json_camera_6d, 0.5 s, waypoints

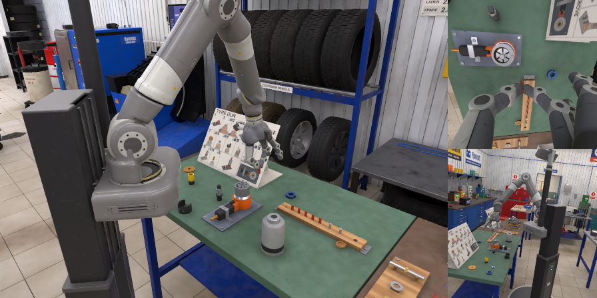R 134 56 1228, 14 88 45, 71 -41 57, 0, tips 0 -12 176, 30 95 176, 0 9 178, -30 95 177. Base. Camera 752, -2 -91 -40
{"arm": {"position": [0.134, 0.056, 1.228], "rotation": [-0.690, -0.239, 0.683, 0.710, -0.408, 0.574], "gripper": 0.000, "thumb": [0.000, -0.012, 0.176], "index": [0.030, 0.095, 0.176], "middle": [0.000, 0.009, 0.178], "ring": [-0.030, 0.095, 0.177]}, "base": [0.000, 0.000, 0.000]}

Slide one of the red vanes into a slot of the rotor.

{"arm": {"position": [0.057, 0.078, 1.259], "rotation": [-0.684, -0.223, 0.695, 0.713, -0.406, 0.572], "gripper": 0.000, "thumb": [0.000, -0.002, 0.171], "index": [0.030, 0.094, 0.176], "middle": [0.000, -0.006, 0.171], "ring": [-0.030, 0.095, 0.177]}, "base": [0.000, 0.000, 0.000]}
